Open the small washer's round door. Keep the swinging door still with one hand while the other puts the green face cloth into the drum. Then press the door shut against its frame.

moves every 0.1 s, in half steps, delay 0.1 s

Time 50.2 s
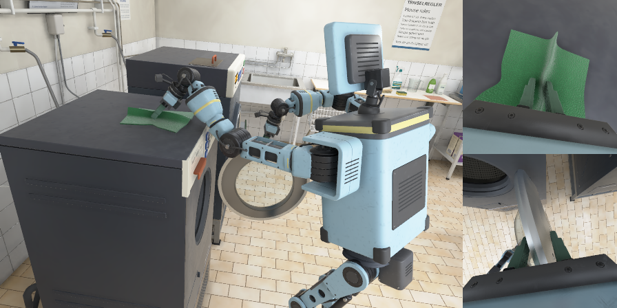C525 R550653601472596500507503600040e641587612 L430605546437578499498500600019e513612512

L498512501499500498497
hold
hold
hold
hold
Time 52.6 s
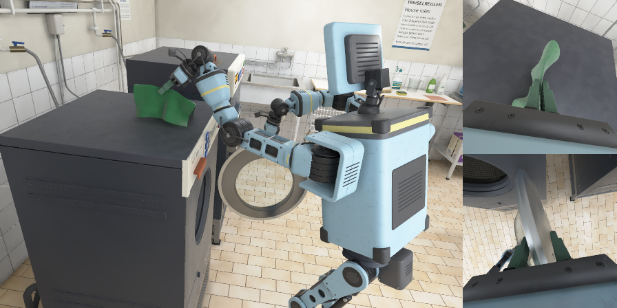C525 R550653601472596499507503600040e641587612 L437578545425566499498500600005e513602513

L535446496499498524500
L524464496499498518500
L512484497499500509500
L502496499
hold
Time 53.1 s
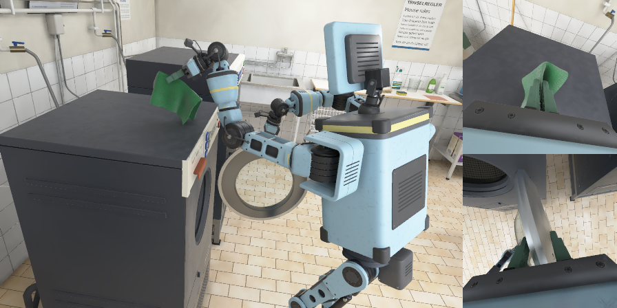C525 R550653601472596499507503600040e641587611 L444567544415553498498500600005e515605515

hold
hold
hold
hold
hold
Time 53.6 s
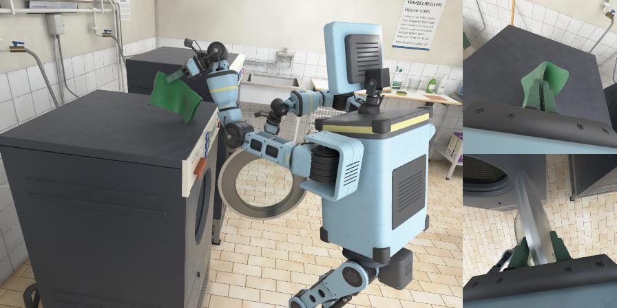C525 R550653601472596499507503600040e641587612 L444567544415553498498500600005e515605515

hold
hold
hold
hold
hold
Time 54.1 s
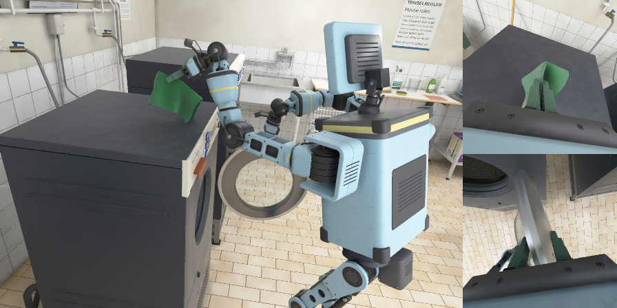C525 R550653601472596499507503600040e641587612 L444567544415553498498500600005e515605515

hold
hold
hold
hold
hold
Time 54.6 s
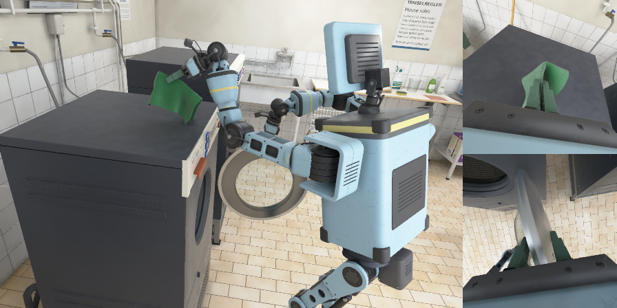C525 R550653601472596499507503600040e641587612 L444567544415553498498500600005e515605515

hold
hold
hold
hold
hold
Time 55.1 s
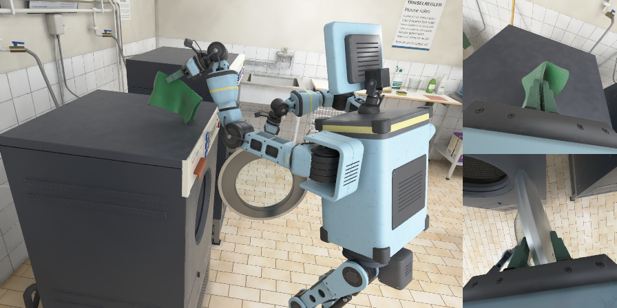C525 R550653601472596499507503600040e641587612 L444567544415553498498500600005e515605515

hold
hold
L515494531505504507500
L532490561511510515500
L550488583513516516500
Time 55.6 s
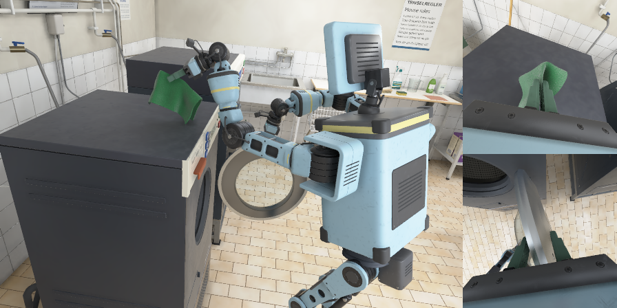C525 R550653601472596499507503600040e641587612 L447566551413548503501496600005e517606517

L560486592515522515500
L569486593515526511500
L577490587514528507500e539518538
L584492582514530503500e543518536
L591498577513532499500e542516534
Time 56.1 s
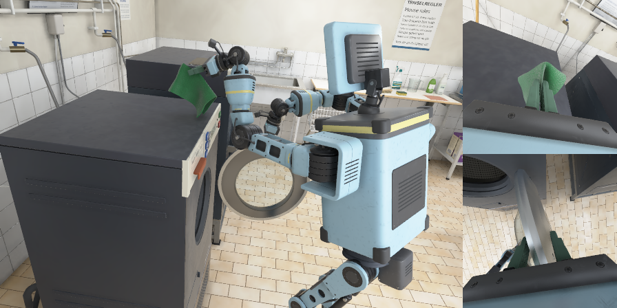C525 R550653601472596499507503600040e641587612 L466563574413539529525484596005e526611526

L594502569512534497500e541516531
L597512566509534496500e542524528
L598518559508534494500e543528525
L600528554508534494500e545538520
L597544542507532495500e540554512
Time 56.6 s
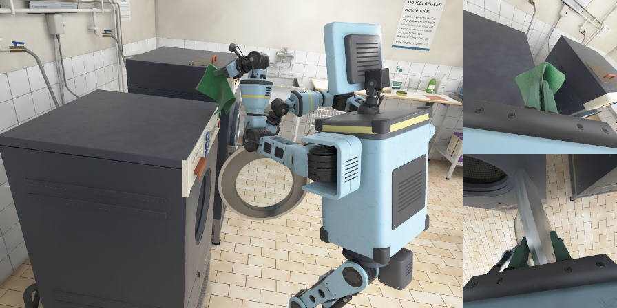C525 R550653601472596499507503600040e641587612 L490566590426538555549476584004e536616532

L592560529506528498500e521564493
L574580512502522499500e513580479
L557588496500516500500
L538600482498510501500
L523602471497502503500
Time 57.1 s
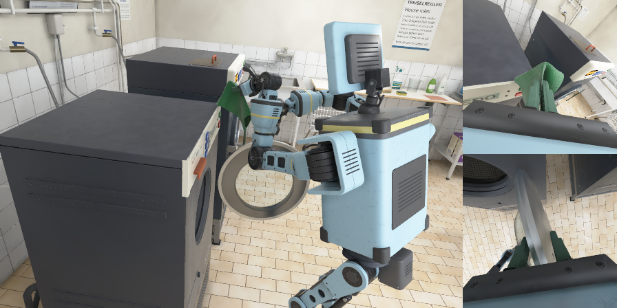C525 R550653601472596499507503600040e641587612 L511585594439537570565473571004e543635530

L507604460495496504500e516592446
L496602454494492502500e516586439
L488602451493488503500e513578432
L483600449493486503500e511570428
L480598446490486502500e511564426
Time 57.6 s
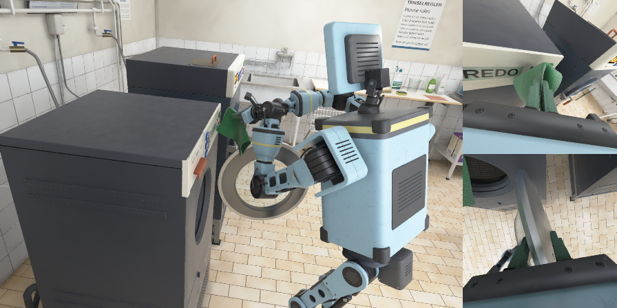C525 R550653601472596499507503600040e641587612 L511613582433538564561478576004e547659515

L478596442489484500500e512556426
L475594441489482500500e514548425
L473594440488480498500e516544424
L470594439488478496500e518538428
L469592437488478496500e518532430
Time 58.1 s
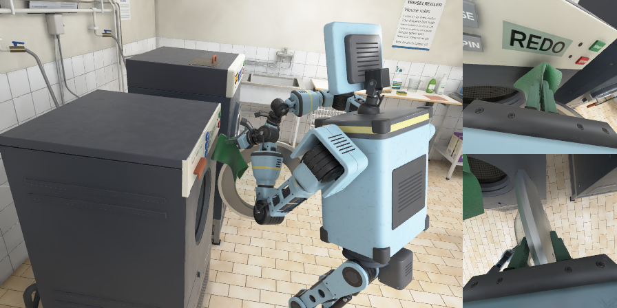C525 R550653601472596499507503600040e641587612 L504639566425544549548485586004e550675494

L471592436487478495500e520528433
L471592434487478495500
L471590434487478495500
L471586436487478495500
L476572447489480494500
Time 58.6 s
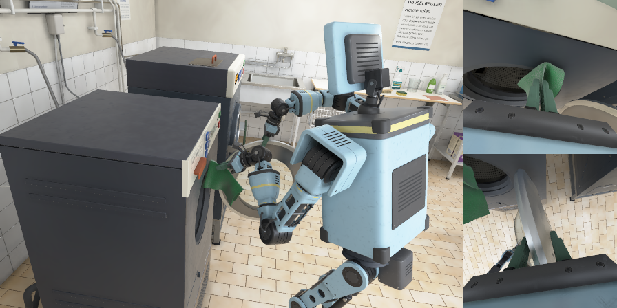C525 R550653601472596499507503600040e641587612 L496663548419551529530494595004e555682475

L481554460491484495500
L492528480
hold
L500500500
hold
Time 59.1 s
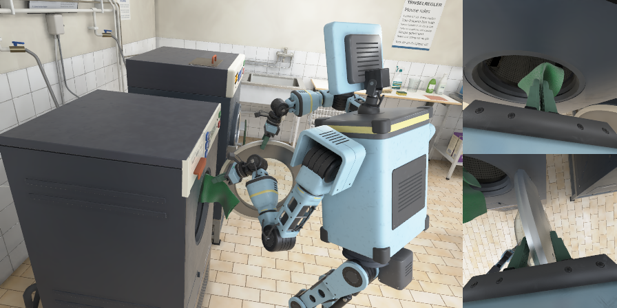C525 R550653601472596499507503600040e641587612 L493673541419555519522498598004e557683468

hold
R500496500 L500500500499498498500
R500494500 L500506500
Re502502506 L502514499e487510495
Re502508510 L502522499e477518492
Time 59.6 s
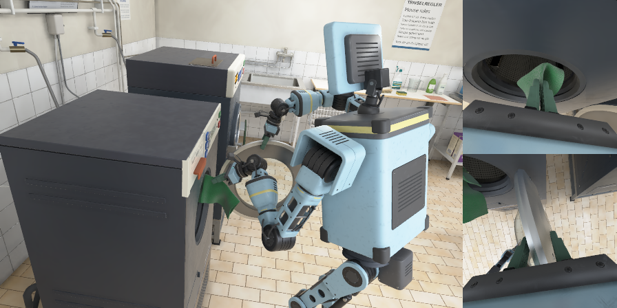C525 R550653601472596499507503600040e641587612 L493674541419556519521498598004e557683468

R498492501e504512514 L501526497e475524493
Re503514512 L500526500498500501500e477528497
Re503516512 L500530500e478532498
Re505520513 L500534500e478536498
Re505524511 L500534500e478540498
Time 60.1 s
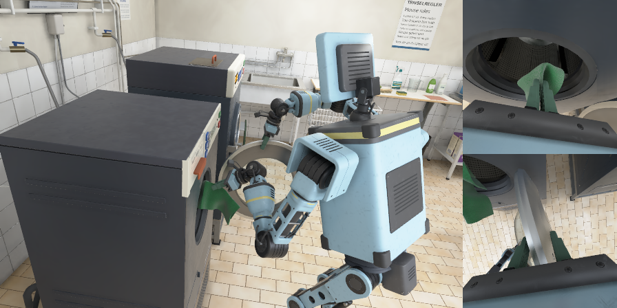C525 R550653601473596499507503600040e641592615 L493683541419556518521499598004e550692466

Re505526511 L502538499e478542500
R499494503e504526509 L500538500e478542500
Re503524507 L500538500e480540500
Re504524505 L500538500e482538499
Re502524504 L500538500e481536497
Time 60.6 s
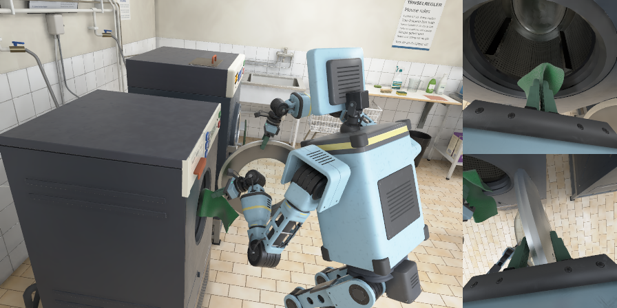C525 R550653601473596499507503600040e641599617 L493694541419556518521499598004e545703465

Re503524503 L498536501e482536499
Re503522501 L500534500e482534499
R499496503e503520501 L501530502e484530498
Re501518502 L500526500e484522498
Re501514502 L500524500500498500500e485518495
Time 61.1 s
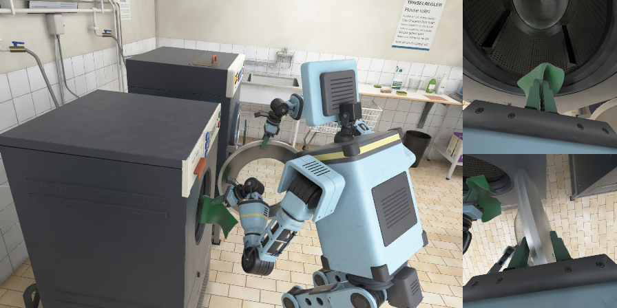C525 R550653601473596499507503600040e641604617 L493702541419555518521499598004e541710465

R496498502e503512501 L500518500e485512495
Re503508501 L500512500e485506495
L498506501e485502495
Le490500498
hold
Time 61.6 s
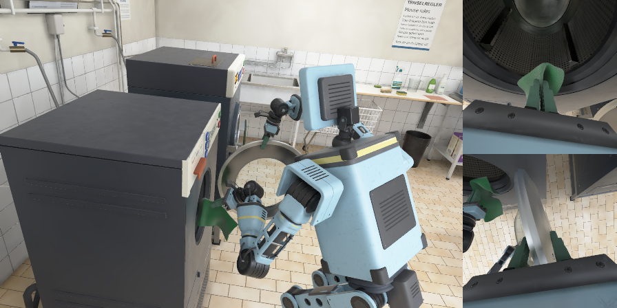C525 R550653601473596499506503600040e641607617 L493706541419555518521499598004e536712464

hold
hold
hold
hold
hold
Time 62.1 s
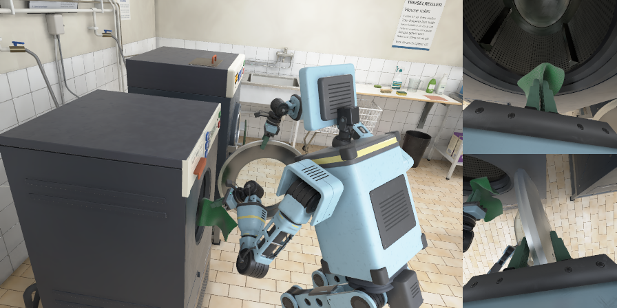C525 R550653601473596499506503600040e640607617 L493706541419555518521499598004e536712464

hold
hold
hold
hold
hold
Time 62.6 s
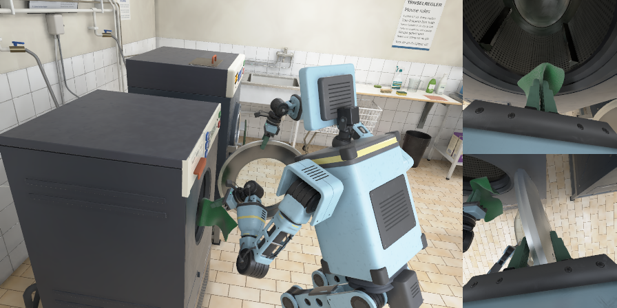C525 R550653601473596499506503600040e640607617 L493706541419555518521499598004e536712464

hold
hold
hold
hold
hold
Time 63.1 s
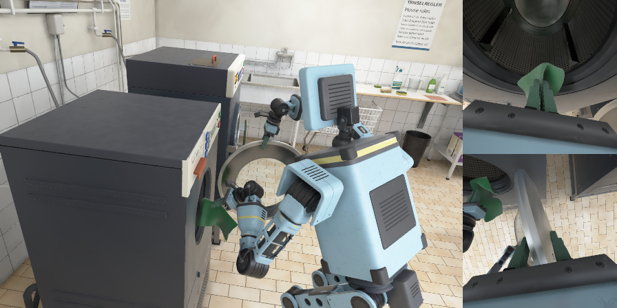C525 R550653601473596499506503600040e640607617 L493706541419555518521499598004e536712464

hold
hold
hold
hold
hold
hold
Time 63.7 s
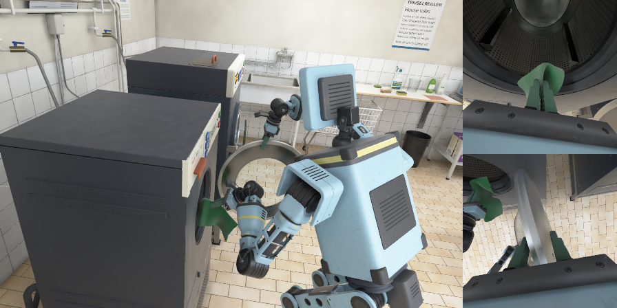C525 R550653601473596499506503600040e640607617 L493706541419555518521499598004e536712464

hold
L472504505502496506500
L443510509503492512500
L420512510504488514500
L411512511503488512500
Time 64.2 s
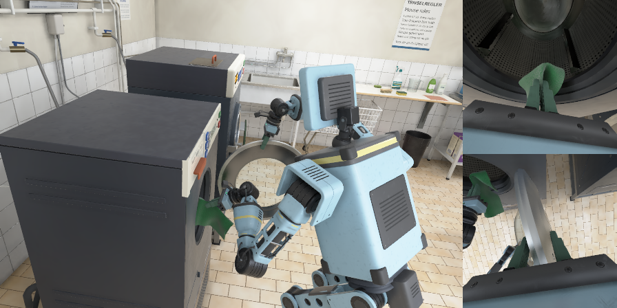C525 R550653601473596499506503600040e640607617 L485707543415551516517499598004e535712464

L408510512503488512500
L409510510502490510500
L408510508502492506500
L405508507501494502500
L406508509501494502500
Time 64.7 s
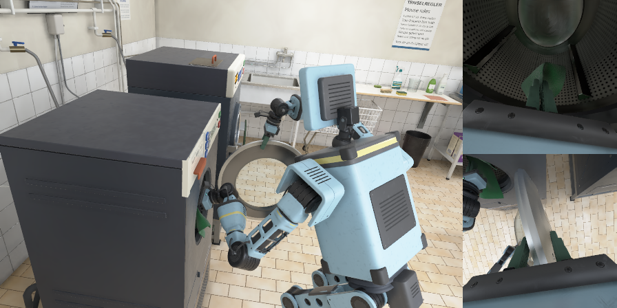C525 R550653601473596499506503600040e641607617 L458710546410543508508498600004e526707469

L408508508502492499500
L407510506501492497500
L407514506501492497500
L412526506501492493500
L418538506501492487500
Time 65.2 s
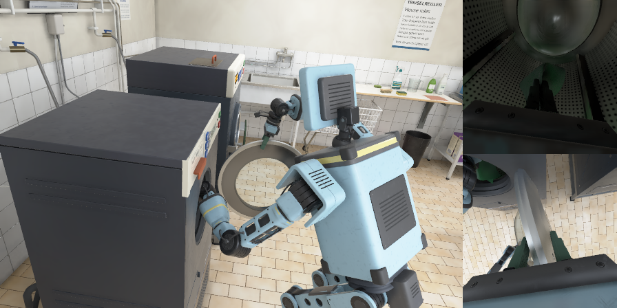C525 R550653601473596499506503600040e641607617 L433714547411545502501497600004e519700479

L424550505500492480500
L432562504500492474500
L447570503503492471500
L462572503502494469500
L477562503502494473500
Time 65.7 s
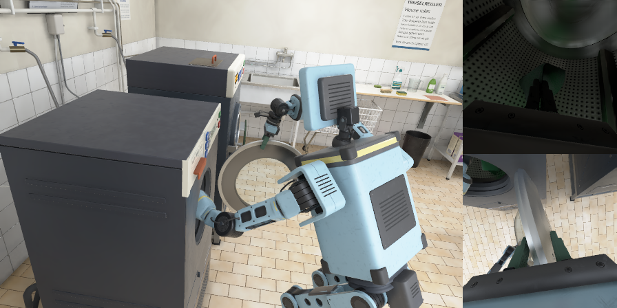C525 R550653601473596499506503600040e641607617 L417729548422562497494497600004e514691492

L486548504503496477530
L496528502
L502508499500500496540
L504502500499500498540
L503500501500500500531
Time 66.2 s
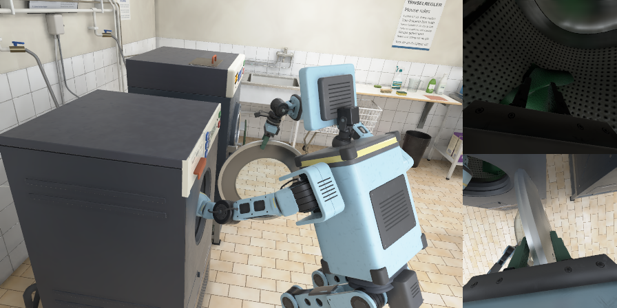C525 R550653601473596499506503600040e641607617 L415737548431572496492497600041e511683501

L504500500
L506500498
L516494498
L531486496
L539480495
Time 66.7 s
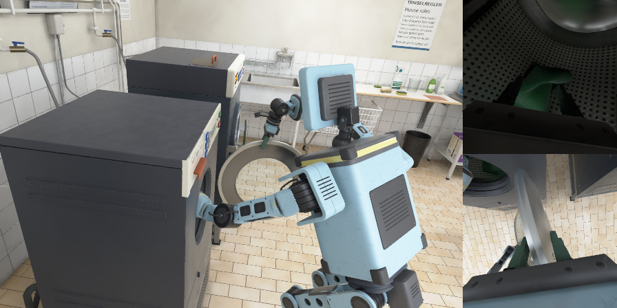C525 R550653601473596499506503600040e640607617 L419736548431572496492497600065e513688496

L541480494
L539482495
L535486496
L521490498
hold
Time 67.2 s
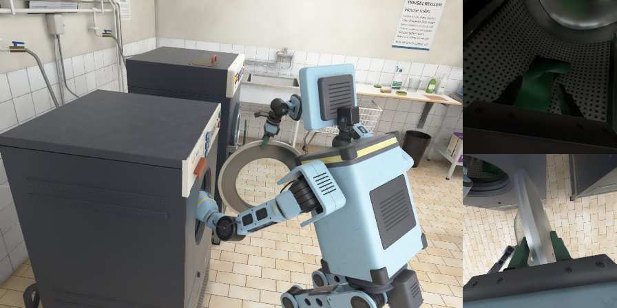C525 R550653601473596499506503600040e640607617 L428731546431572497492497600065e515694489

hold
hold
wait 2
L509480501500502511500e511514489
L520458500500506522500
L535444501499508529500
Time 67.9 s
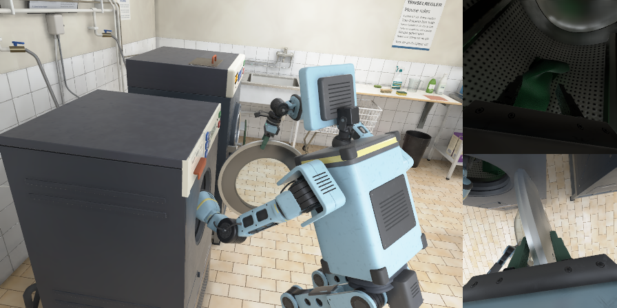C525 R550653601473596499506503600040e641607617 L430728547427568497493496600065e516696488

L548438500499510533500
L571440499499512533500
L590446497499514529500
L602460496499512518500
L606474495498510512500
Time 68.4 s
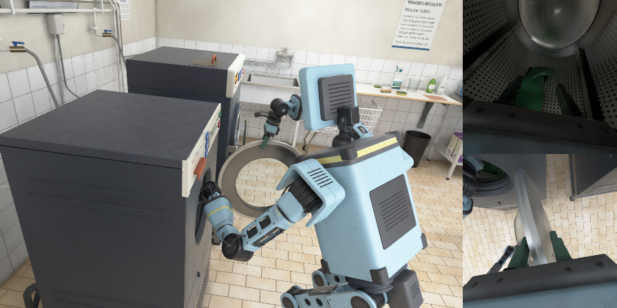C525 R550653601473596499506503600040e640607617 L448713546412546506505496600065e522703474

L607484492499508507500
R496498502497504503513 L606492490499506503500
L593502485501504502500e541524474
L579510476502502506493
R502502499 L570526456507502512500
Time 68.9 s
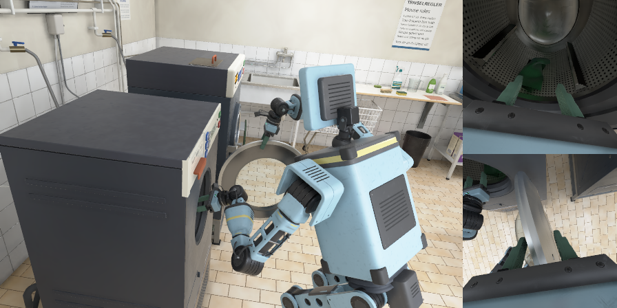C525 R550653601471596499508504600053e641607617 L475710543410542512512496599065e532710464

R500502496499502498500 L565540436512502519490
R501502476495506493500 L563548426515502520500
R502504452491512489504 L560548425517502521494
R496504428486518486500 L561548427518504518500
R490506409483524485505 L562550425521506515493
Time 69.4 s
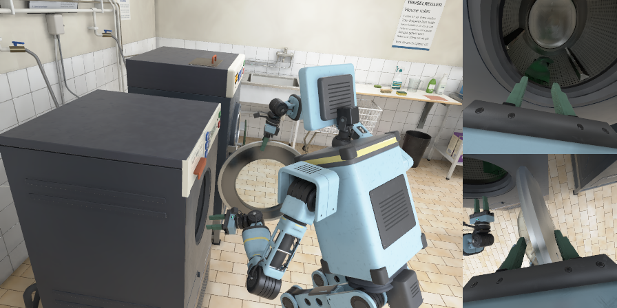C525 R550653593478597495517509598058e636606614 L494722524404522520517485597047e547709435

R481508402477526486500 L560552425524508512500e530464416
R474508405474526489505e452502468 L559554428525510507494e524460427
R465510411473526492500e455506469 L560556430523512503500e520458438
R459504417474528496505 L562558431524514501493e516458446
R452506420474528500500 L563560433523516497500e511462454
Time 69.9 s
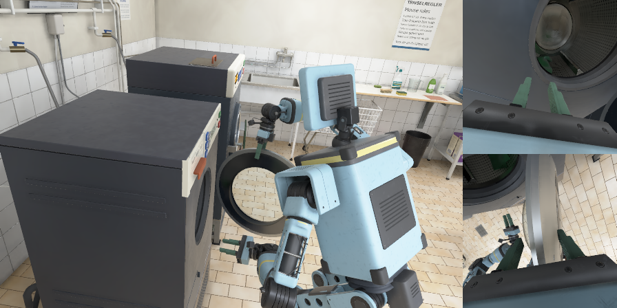C525 R542654568484596478542527587072e624607606 L511737504407510534529465589027e553698416

R446506427475528502505 L564560435521518493493
R442508433476526504500 L570558439518522490500
R439504441477528507506 L573556441515524489492
R434506445477528512500 L582554447512524488500
R431504453479530513505 L585546454511524489488
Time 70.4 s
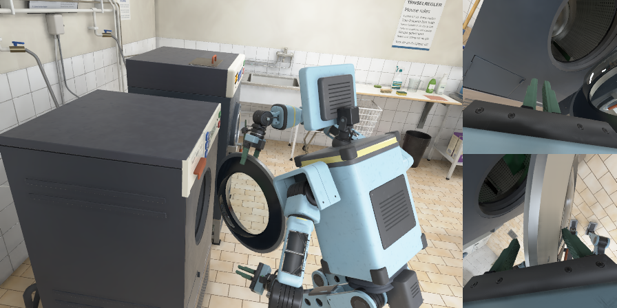C525 R528656552474590464559544568083e615611600 L528750489416511552541450576012e555691409

R432504461482528514500 L582522474513522490500
R439506469486524512500 L569500495514516492500
R462506481490514508500e485524491 L540494503508508494500
Re494524502
R498498501499502503503e499526509 L501498502
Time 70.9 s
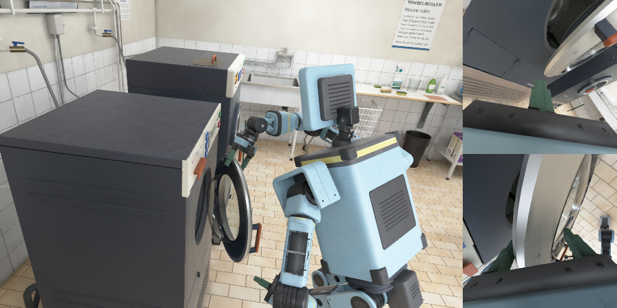C525 R514656544458581459566558548089e609616595 L545754484425511565547440564000e559690406

R493498499500504504500e497518503 L502474521511498500500
R480500493496508506514e494512496 L507442547524494501500
R489486500495508504500 L500420563529488503500e511520515
R513464516 L491414567530486505500
R533444534 L483426557526486504500
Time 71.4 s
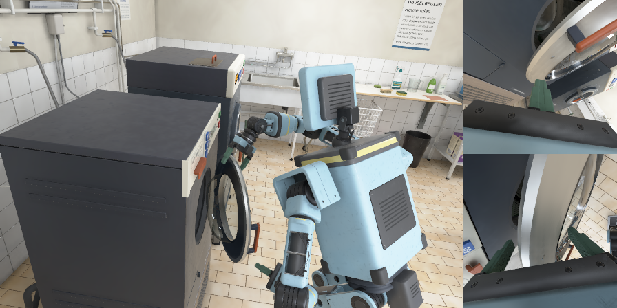C525 R512654545454579460566561544105e608620595 L545741494421499562544430556000e560692408

R543436545 L477446540519490503500
R549450560 L458470513512492502500
R550472574500500500504 L433488489505492502500
R550492583 L416498474501488502500
R546502585499500498505 L410500470500480500500
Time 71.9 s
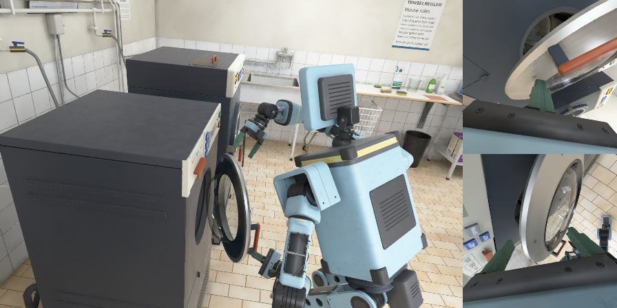C525 R526642562453579460566561543105e623615609 L531731499415490552540425552000e557693410

R539504573 L405500474499474498500
R529502553 L406500478499472498500e479504511
R517502530 L406500483500472500500
L406502487500474500500
R501500502 L417500493500478500500
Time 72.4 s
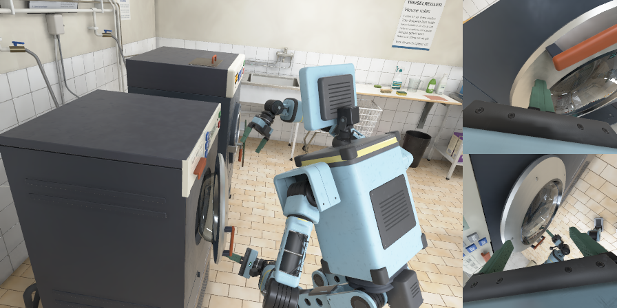C525 R533643575454579460566561543110e630618615 L508731494406491532527425560000e552693412

L434500497500482500500
L452500498500484500500
L462502498499488498500
L468500500499490498500
L468500502500492500500
